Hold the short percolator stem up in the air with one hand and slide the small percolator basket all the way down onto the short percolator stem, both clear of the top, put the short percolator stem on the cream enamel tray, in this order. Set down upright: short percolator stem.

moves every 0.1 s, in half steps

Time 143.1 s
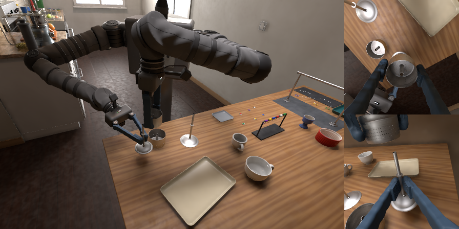C535 R481612364575526439437500422005e358570434 L488587363500600500475500403058e566544383

L467506507
L463506508
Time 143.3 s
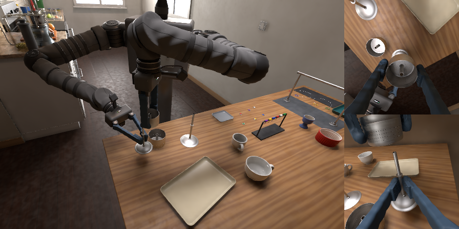C535 R481612364575526439437500423005e358570434 L485587364500600500475500403058e564545383

L463506508
L467508507
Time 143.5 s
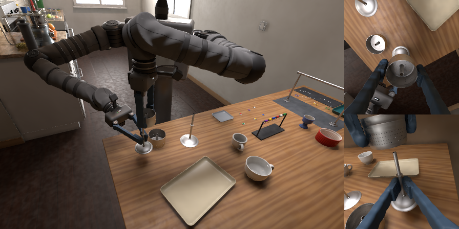C535 R481612364575526439437500423005e358570434 L482588364500600500475500403058e561545382

L475512506
L485514503
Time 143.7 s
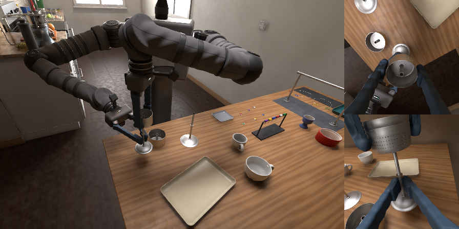C535 R481612364575526439437500423005e358570434 L480589365500600500475500403058e559545382

hold
L497506500
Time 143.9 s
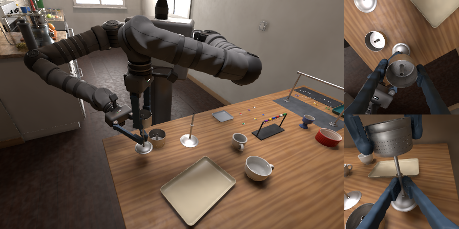C535 R481612364575526439437500422005e358570434 L479589365500600500475500403058e558546382

hold
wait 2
L500502500
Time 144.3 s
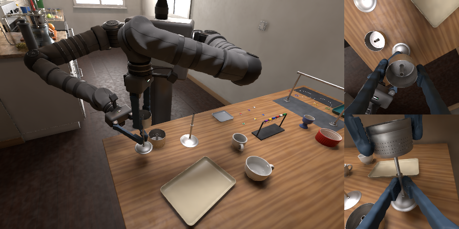C535 R481612364575526439437500422005e358570434 L479590365500600500475500403058e558546382

L499508502
L499512502
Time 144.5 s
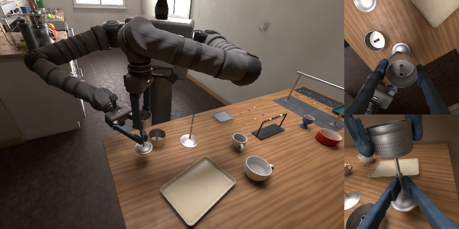C535 R481612364575526439437500422005e358570434 L479590365500600500475500403058e558546382

L499514502
L500514500
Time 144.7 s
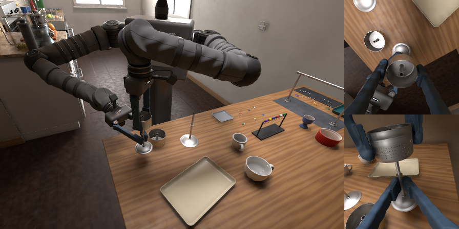C535 R481612364575526439437500422005e358570434 L479591365500600500475500403058e558547382

L500514500
L501514498
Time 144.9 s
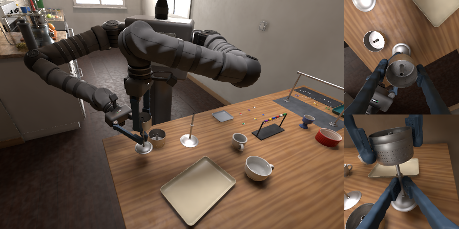C535 R481612364575526439437500422005e358570434 L479592365500600500475500403058e558548382

L500514500
L500514500
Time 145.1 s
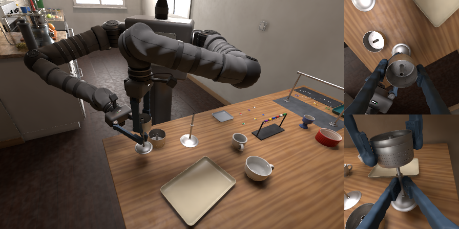C535 R481612364575526439437500423005e358570434 L479594365500600500475500403058e559549382

L500514500
L500514500
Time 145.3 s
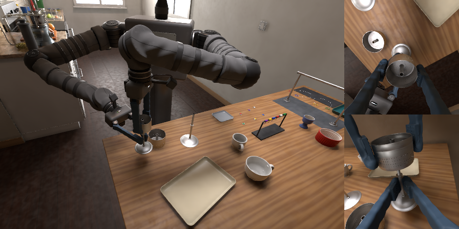C535 R481612364575526439437500422005e358570434 L479595365500600500475500403058e559549382

L500514500
L500516500
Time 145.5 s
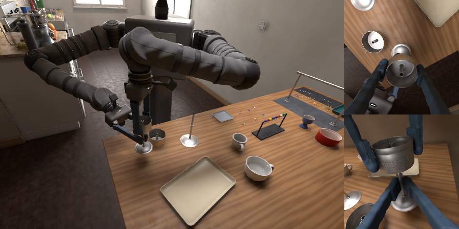C535 R481612364575526439437500422005e358570434 L479596365500600500475500403058e559550382

L500516500
L501514498
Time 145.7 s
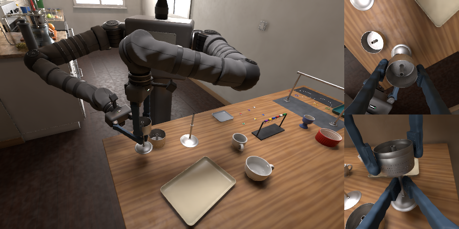C535 R481612364575526439437500422005e358570434 L479597365500600500475500403058e559551382

L500514500
L500514500e497516500
